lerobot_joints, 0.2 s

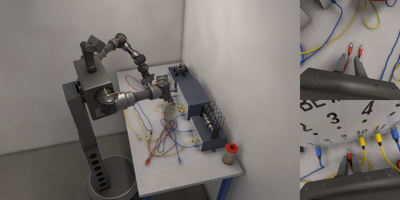R joints 83 0 -111 72 -66 -27 -5, 630 -52 51, 44 -10 -89, -21 -98 0, 13. L joints 91 38 -123 102 -31 -1 -102, 532 184 64, 14 -43 -89, -95 -31 0, 26. Torso joints 938. Base. Camera -83 -1320 1413, 27 69 -67, 91 -41 -4
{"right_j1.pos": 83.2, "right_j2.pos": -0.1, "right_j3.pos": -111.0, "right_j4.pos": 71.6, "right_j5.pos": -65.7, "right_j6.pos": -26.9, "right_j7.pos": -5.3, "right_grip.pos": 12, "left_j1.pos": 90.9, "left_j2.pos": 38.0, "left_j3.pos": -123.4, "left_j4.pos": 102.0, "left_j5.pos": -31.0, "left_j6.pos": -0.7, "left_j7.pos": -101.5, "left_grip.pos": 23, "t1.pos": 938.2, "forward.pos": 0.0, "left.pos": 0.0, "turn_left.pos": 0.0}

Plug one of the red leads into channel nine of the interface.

{"right_j1.pos": 83.2, "right_j2.pos": -0.2, "right_j3.pos": -111.5, "right_j4.pos": 68.4, "right_j5.pos": -63.4, "right_j6.pos": -26.0, "right_j7.pos": -8.9, "right_grip.pos": 0, "left_j1.pos": 90.8, "left_j2.pos": 37.9, "left_j3.pos": -123.4, "left_j4.pos": 101.9, "left_j5.pos": -31.0, "left_j6.pos": -0.7, "left_j7.pos": -101.5, "left_grip.pos": 23, "t1.pos": 938.2, "forward.pos": -0.1, "left.pos": 0.0, "turn_left.pos": 0.0}
